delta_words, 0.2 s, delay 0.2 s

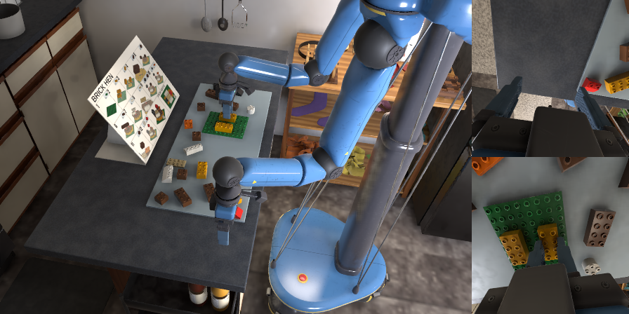R -14 954 1201, -1 100 0, 21 0 98, 25. L -7 915 643, 0 100 0, 19 0 98, 94. Base. Camera 1910, 1 71 71, 100 -2 0

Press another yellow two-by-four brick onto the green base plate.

R up 2 tipaway 0 close 25 L left 3 away 1 tipaway 0 B500500500
